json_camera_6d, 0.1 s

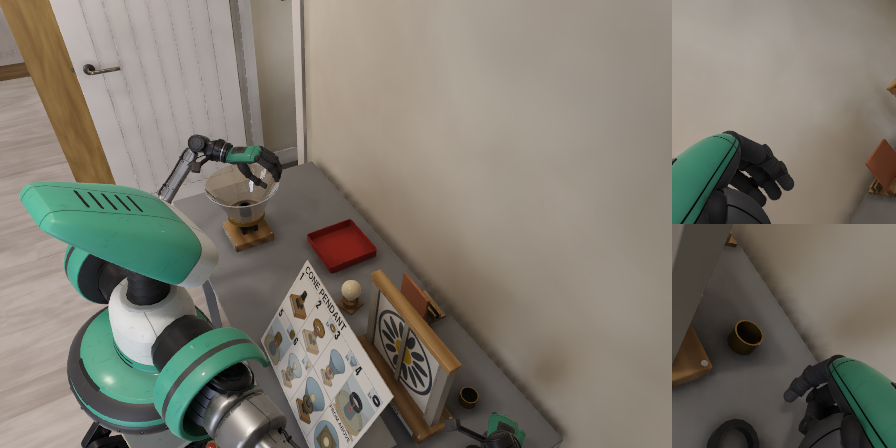R 340 495 1048, -2 74 68, 50 -58 64, 49, tips 15 3 124, 15 90 125, 6 44 74, -10 40 66, -22 39 60. L -190 -124 1343, 60 67 43, -77 36 52, 35, tips 15 -22 124, 21 -72 125, 4 -72 125, -12 -72 121, -28 -75 109. Base. Camera 1141, 2 -75 -66
{"right": {"position": [0.340, 0.495, 1.048], "rotation": [-0.865, -0.352, 0.357, 0.501, -0.577, 0.645], "gripper": 0.049, "thumb": [0.015, 0.003, 0.124], "index": [0.015, 0.090, 0.125], "middle": [0.006, 0.044, 0.074], "ring": [-0.010, 0.040, 0.066], "little": [-0.022, 0.039, 0.060]}, "left": {"position": [-0.190, -0.124, 1.343], "rotation": [-0.198, 0.648, -0.735, -0.772, 0.359, 0.524], "gripper": 0.035, "thumb": [0.015, -0.022, 0.124], "index": [0.021, -0.072, 0.125], "middle": [0.004, -0.072, 0.125], "ring": [-0.012, -0.072, 0.121], "little": [-0.028, -0.075, 0.109]}, "base": [0.000, 0.000, 0.000]}

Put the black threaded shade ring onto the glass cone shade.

{"right": {"position": [0.339, 0.515, 1.066], "rotation": [-0.890, -0.322, 0.323, 0.455, -0.595, 0.663], "gripper": 0.049, "thumb": [0.015, 0.003, 0.124], "index": [0.015, 0.090, 0.125], "middle": [0.006, 0.043, 0.074], "ring": [-0.010, 0.040, 0.066], "little": [-0.021, 0.039, 0.059]}, "left": {"position": [-0.190, -0.124, 1.343], "rotation": [-0.198, 0.648, -0.735, -0.772, 0.359, 0.524], "gripper": 0.035, "thumb": [0.015, -0.021, 0.124], "index": [0.021, -0.072, 0.125], "middle": [0.004, -0.072, 0.125], "ring": [-0.012, -0.072, 0.121], "little": [-0.028, -0.075, 0.109]}, "base": [0.000, 0.000, 0.000]}
